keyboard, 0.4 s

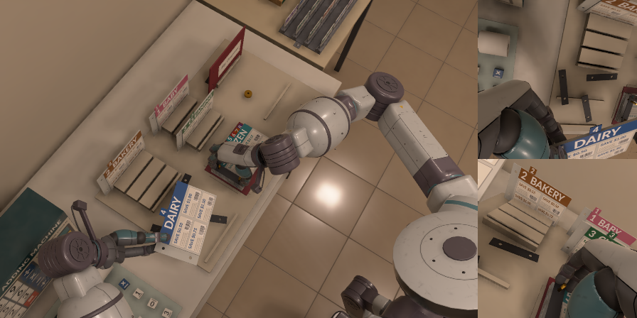R 90 1326 557, -1 100 -4, -82 2 57, 78, tips 21 11 153, 30 112 155, 6 107 154. L -86 1173 314, 94 23 24, 25 -97 -5, 0, tips 21 -48 153, 29 -68 154, 6 -69 154. Base. Camera 1386, 8 91 41, 100 -9 0

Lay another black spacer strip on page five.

R> f9 x15
